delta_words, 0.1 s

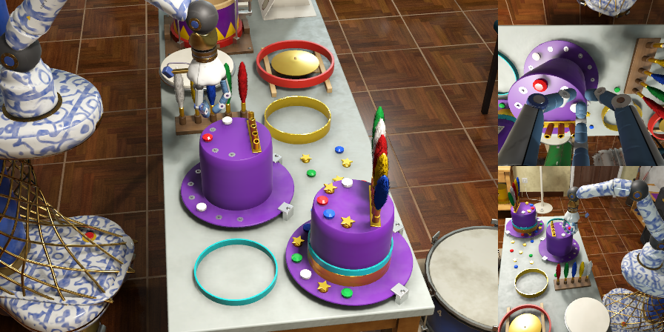R -121 1038 1480, 1 100 1, 41 -2 91, 15, tips 0 -17 146, 13 8 145, -12 7 146. Base. Camera 1260, -1 64 77, 100 2 0

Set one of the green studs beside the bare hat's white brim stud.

R right 16 down 23 away 47 tipaway 1 ccw 4 open 16t500494500i506503501m493504501 B500500500
